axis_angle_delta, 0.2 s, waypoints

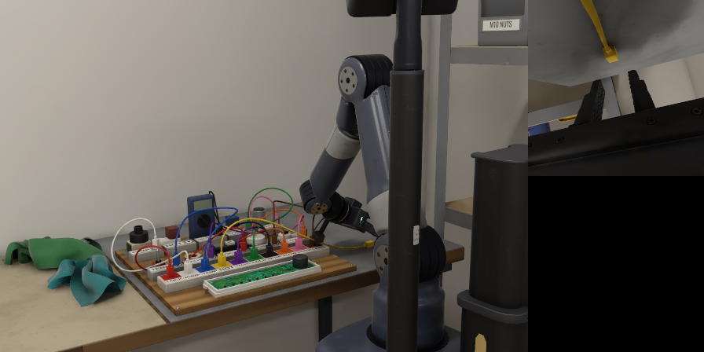R 379 -210 48, 3 -83 -56, 100 4 0, 34. Base. Camera -724 911 547, 79 -57 -22, -59 -81 -3

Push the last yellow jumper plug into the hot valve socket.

position: 0.3 0.1 -1.3; rotation: 0.98 0.19 0.00 0.5; gripper: 2.5
